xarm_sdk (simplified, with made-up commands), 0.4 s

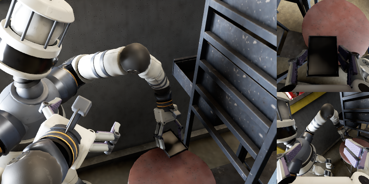R 323 -69 1134, -35 85 -41, 90 17 -41, 120. L 407 297 723, 36 -31 -88, -54 -84 7, 89. Camera 599 -360 1499, -36 70 -61, 89 45 -1
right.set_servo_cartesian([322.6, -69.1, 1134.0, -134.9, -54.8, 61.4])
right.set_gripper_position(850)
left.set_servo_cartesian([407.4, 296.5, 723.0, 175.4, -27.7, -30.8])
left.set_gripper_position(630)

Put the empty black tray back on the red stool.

right.set_servo_cartesian([322.7, -69.1, 1133.9, -134.8, -54.8, 61.4])
left.set_servo_cartesian([423.5, 259.5, 703.7, 175.7, -29.3, -49.1])
left.set_gripper_position(561)
